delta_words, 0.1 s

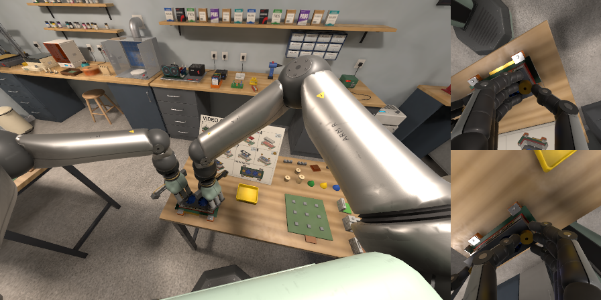R -59 612 285, 3 100 -3, 73 -4 -68, 20, tips 0 -18 144, 23 14 145, 0 19 147, -23 14 145. L -193 613 312, 3 100 -3, -73 4 68, 19, tips 0 18 145, 23 -14 145, 0 -19 147, -23 -12 145. Base. Head -10 46. Camera 699, 0 72 69, 100 0 0

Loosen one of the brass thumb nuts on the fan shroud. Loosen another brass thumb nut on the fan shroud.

R right 0 ccw 28 close 15t500506498i500499500m500492498r500499500 L near 1 ccw 28 close 15t500495499i500500500m500507498r500499501 B500500500
